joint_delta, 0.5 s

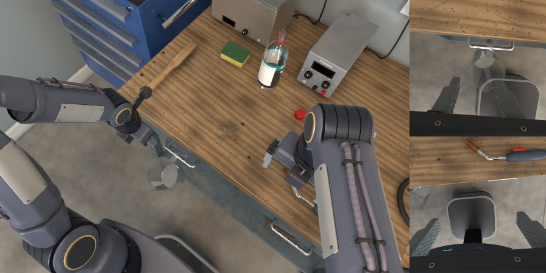R joints -25 22 4 87 -19 82 33, 436 -93 1102, 0 0 -100, 0 -100 0, 110. L joints 10 14 -9 127 -26 25 2, 369 305 889, 19 -4 -98, 0 -100 4, 50. Torso joints 506. Camera 186 -63 1683, 33 26 -90, 62 -78 0

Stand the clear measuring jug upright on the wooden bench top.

L587687404583434117455500
